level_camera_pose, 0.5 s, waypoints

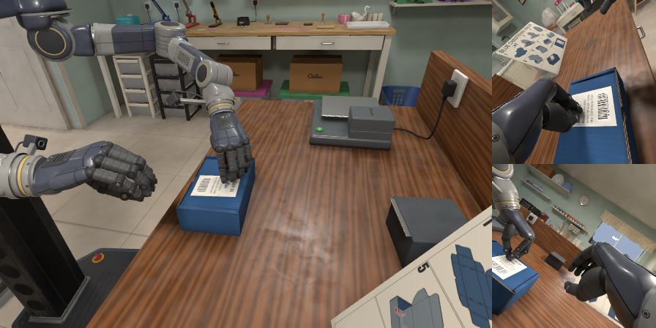R -181 274 367, 70 71 10, 70 -71 8, 18, tips 15 30 125, 21 64 126, 4 63 125, -13 64 122, -28 66 109. L -61 368 525, 4 98 -17, -25 18 95, 0, tips 13 -43 122, 22 -49 125, 4 -50 126, -13 -51 122, -28 -53 109. Base. Camera 448, -2 54 84, 100 4 0
R455569342570571510570429508018t500500500i500500500m500500500r500500500l500500500 L485592381504598483475518595000t500500500i500500500m500500500r500500500l500500500 B500500500

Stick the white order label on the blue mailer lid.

Rt500501500 L486591377504598483475518595000t505473487i498515493m501508495
